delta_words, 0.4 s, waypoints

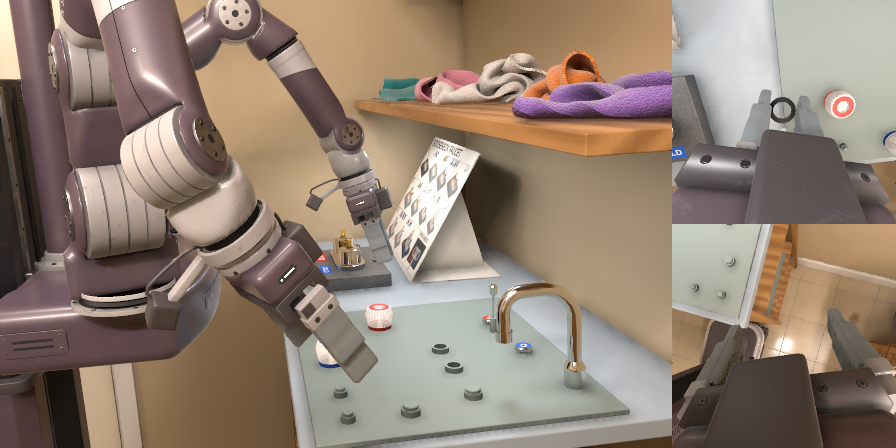R -21 237 578, 47 83 29, 53 -1 -85, 94. L 69 312 1175, 29 96 -5, -15 -1 -99, 30. Base. Camera 423, -1 21 98, 100 6 0

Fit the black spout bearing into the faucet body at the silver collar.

R right 0 tipaway 0 L left 34 up 16 away 140 ccw 11 close 13 B500500500
